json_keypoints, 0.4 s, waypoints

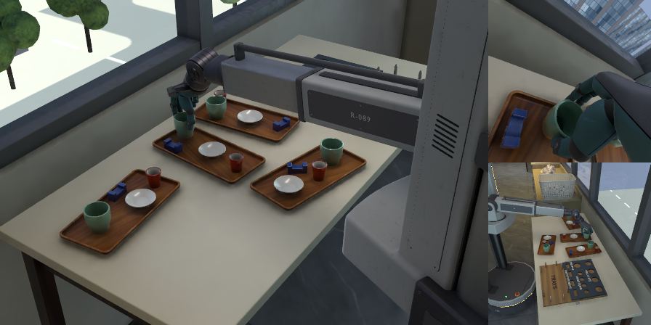R 824 194 885, 0 0 -100, 100 0 0, 51, tips 15 14 122, 24 79 123, 6 80 123, -8 29 68, -16 30 59. Base. Camera -565 811 1755, 72 -42 -56, -51 -86 -2
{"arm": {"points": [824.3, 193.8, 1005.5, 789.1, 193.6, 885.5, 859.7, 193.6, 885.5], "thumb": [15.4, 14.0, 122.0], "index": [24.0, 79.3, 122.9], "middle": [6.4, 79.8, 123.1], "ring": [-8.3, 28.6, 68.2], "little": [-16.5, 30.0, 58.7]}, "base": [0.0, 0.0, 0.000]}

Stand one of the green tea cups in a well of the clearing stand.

{"arm": {"points": [833.1, 145.6, 1049.5, 804.7, 145.5, 929.5, 861.5, 145.5, 929.6], "thumb": [16.0, 27.2, 120.3], "index": [23.6, 71.8, 123.1], "middle": [6.2, 72.3, 121.7], "ring": [-8.3, 28.6, 64.2], "little": [-16.5, 31.0, 57.7]}, "base": [0.1, 0.2, 0.000]}
